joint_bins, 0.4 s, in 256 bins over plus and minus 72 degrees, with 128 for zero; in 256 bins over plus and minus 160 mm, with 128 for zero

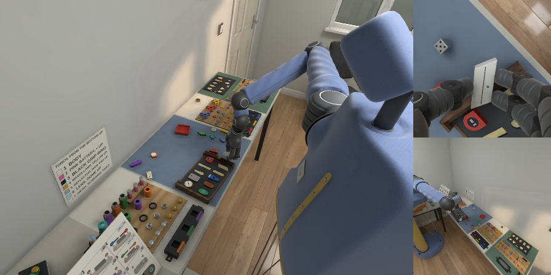R joints 87 100 -120 133 -65 -34 5, 336 -613 899, 9 -19 -98, -38 90 -21, 22, tips 0 -22 176, 15 24 178, -15 22 178. Torso joints 842. Base. Camera 383 504 1901, 6 -77 -63, -99 -14 7

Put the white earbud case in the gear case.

125 110 130 128 109 129 200 13 128 128 128 128 128 128 128 128 128 128 128 128 128
